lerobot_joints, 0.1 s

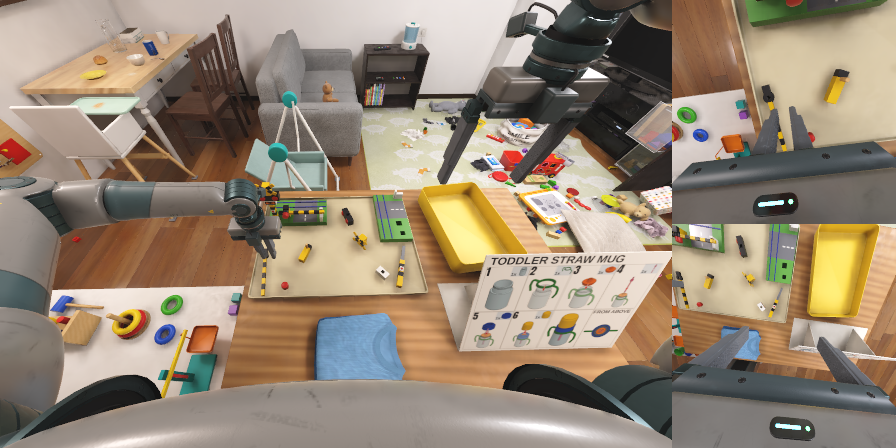R joints 120 57 -94 126 -64 97 -110, 443 -276 422, 0 0 -100, 0 -100 0, 128. L joints 76 45 -100 119 -109 77 -102, 490 206 65, 0 -1 -100, 1 -100 1, 20. Torso joints 720. Camera 129 -2 697, 60 -1 -80, -2 -100 0
{"right_j1.pos": 120.4, "right_j2.pos": 56.6, "right_j3.pos": -94.4, "right_j4.pos": 125.7, "right_j5.pos": -64.2, "right_j6.pos": 97.0, "right_j7.pos": -109.8, "right_grip.pos": 100, "left_j1.pos": 75.6, "left_j2.pos": 44.9, "left_j3.pos": -100.3, "left_j4.pos": 119.2, "left_j5.pos": -109.5, "left_j6.pos": 77.1, "left_j7.pos": -101.9, "left_grip.pos": 16, "t1.pos": 720.0}

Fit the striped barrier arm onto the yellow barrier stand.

{"right_j1.pos": 120.3, "right_j2.pos": 56.6, "right_j3.pos": -94.5, "right_j4.pos": 125.6, "right_j5.pos": -64.2, "right_j6.pos": 97.1, "right_j7.pos": -109.9, "right_grip.pos": 100, "left_j1.pos": 74.0, "left_j2.pos": 47.9, "left_j3.pos": -100.4, "left_j4.pos": 118.5, "left_j5.pos": -110.9, "left_j6.pos": 76.1, "left_j7.pos": -99.4, "left_grip.pos": 16, "t1.pos": 720.0}
